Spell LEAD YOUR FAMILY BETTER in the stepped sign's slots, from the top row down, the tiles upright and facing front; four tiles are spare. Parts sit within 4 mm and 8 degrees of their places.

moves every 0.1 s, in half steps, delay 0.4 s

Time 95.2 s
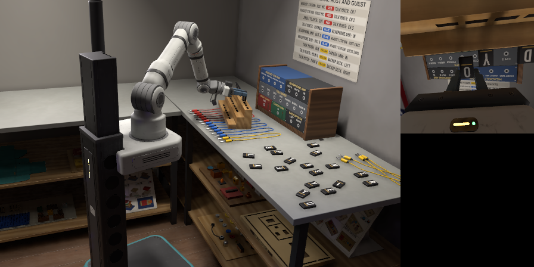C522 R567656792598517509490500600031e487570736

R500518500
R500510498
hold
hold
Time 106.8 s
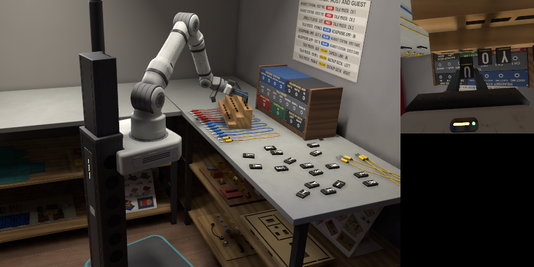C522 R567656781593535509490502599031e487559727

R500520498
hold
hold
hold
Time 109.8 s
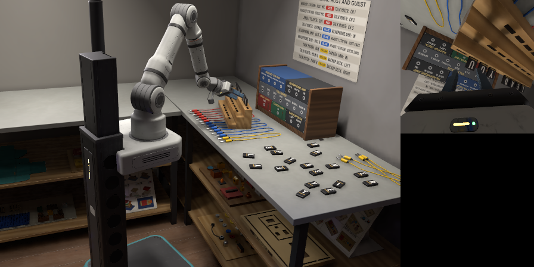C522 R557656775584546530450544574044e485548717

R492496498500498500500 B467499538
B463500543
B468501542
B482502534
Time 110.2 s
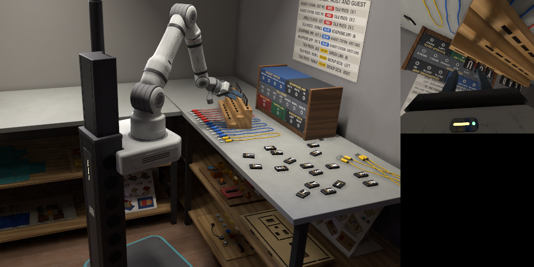C522 R554656776583546530449544574044e483548716

B495502516
R506504501 B500501494
R506502500 B500501473
B499500449
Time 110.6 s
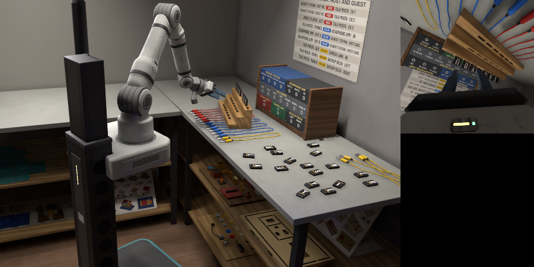C522 R532655775580546538442544569044e468548711

R502498499 B500500428
R507502498502502500500 B499500411
R503500497 B499499399
R500500498 B499497394
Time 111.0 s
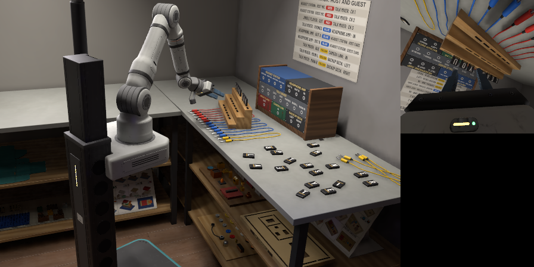C522 R533656775581546537443544569044e466548711

B499495395
B499494399
R498500500 B500492407
B501490423
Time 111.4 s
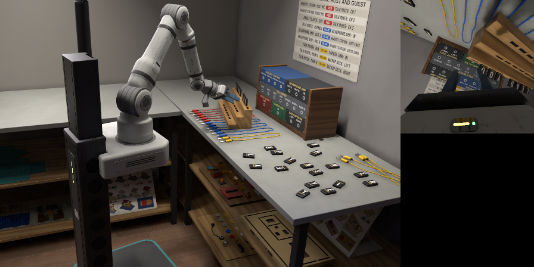C522 R554656756586545523456544578044e476548705

R500500500 B500489441
B499488464
R497498503
R497500503
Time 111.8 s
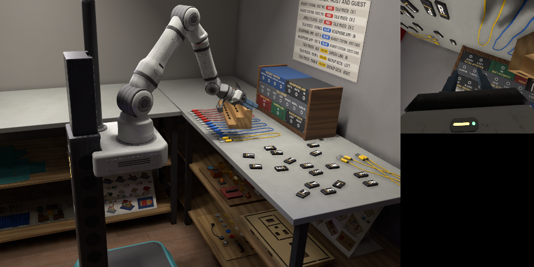C522 R574656730589546506472544586044e487548695

hold
R497498503498498500500
hold
R500500500500500500500
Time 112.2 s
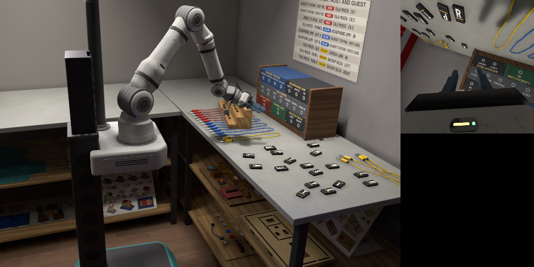C522 R580656721589546500478544587044e492548691

hold
hold
R498498500
hold
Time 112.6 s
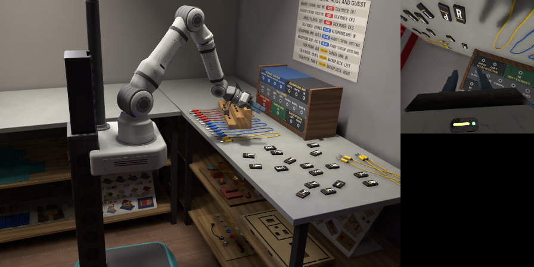C522 R579656721589545500478544587044e492548691

R500502498506502501500 B500500500
R501506494516508502500
R503512488532518504500
R503518486550526506500
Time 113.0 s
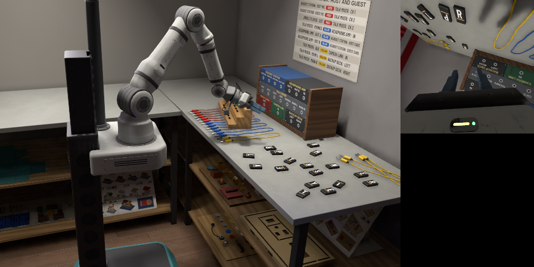C522 R579656720589546499478544587044e492548691

R506524483562534509500
R503524480567538511500
R503524480571540512500
R505524481572542510500
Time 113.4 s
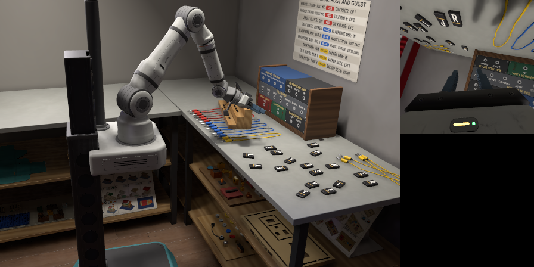C522 R580657719588547499485530594044e492549690

R505524481571544512500
R504524483569546511500
R505524481569546513500
R503524480569548513500
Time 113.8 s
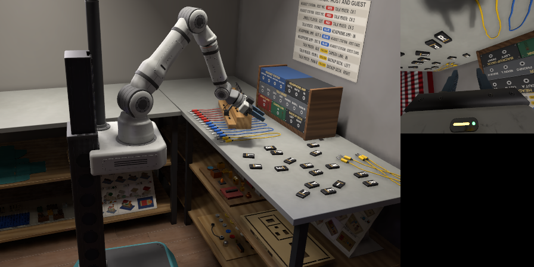C522 R581662715584554500510483598044e495549688

R502522482569548513500
R502522484566550515500
R504524483564550514500
R504522483564552516500
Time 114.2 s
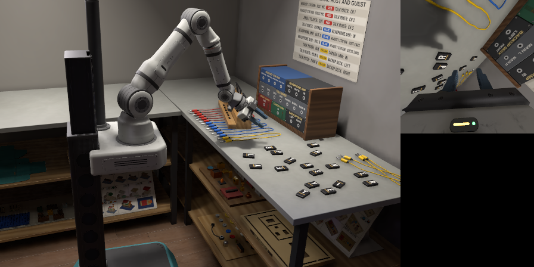C522 R582667712579561502541444572044e497550686

R504522483564554516500
R502520484562554516500
R502522484562556518500
R502522484560556517500
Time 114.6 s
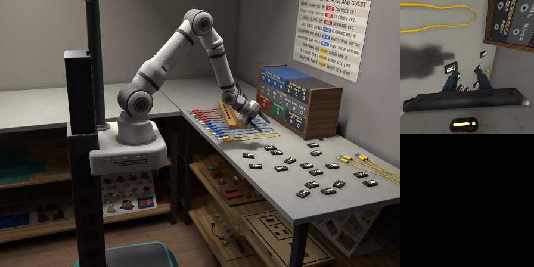C522 R582672708574567505564427523044e500551683

R504520484559558519500
R502522484557558519500
R502520484555560520500
R502520484553562520500
